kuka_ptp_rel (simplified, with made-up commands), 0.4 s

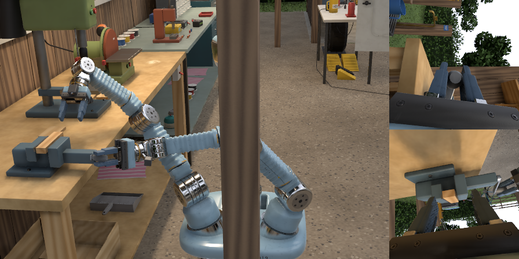R joints -34 -27 -46 42 -16 100 -40, 215 -608 1032, 79 1 -62, -1 100 0, 62. L joints -60 50 12 64 -127 33 12, 465 -419 982, 74 -66 13, -18 -1 98, 26. Torso joints 235. Camera 1903 157 1636, -92 -17 -35, -16 99 -4

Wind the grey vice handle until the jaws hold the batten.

L: PTP_REL {A1 -5.60, A2 -3.11, A3 0.82, A4 -0.13, A5 9.06, A6 4.41, A7 -8.50}
L: GRIP(0.2)
